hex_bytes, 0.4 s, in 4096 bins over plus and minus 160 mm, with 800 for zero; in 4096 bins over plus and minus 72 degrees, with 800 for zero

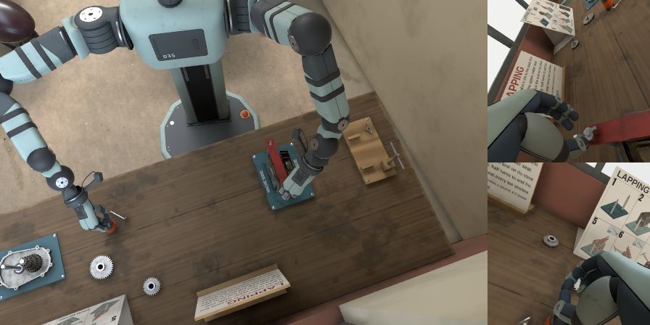R -430 1222 214, 37 93 5, 10 1 -99, 0, tips 14 33 90, 17 42 91, 6 37 57, -8 35 51. L 109 1162 298, 0 100 1, 65 -1 76, 21, tips 13 -23 104, 20 -58 105, 5 -55 105, -8 -34 53. Base. Camera 1335, -2 95 31, 100 2 0

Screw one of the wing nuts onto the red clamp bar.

800800800800800800FFF8008008008008008008008008008008008008178158007F180528EB9780080080080081980080080080080080180C800800800
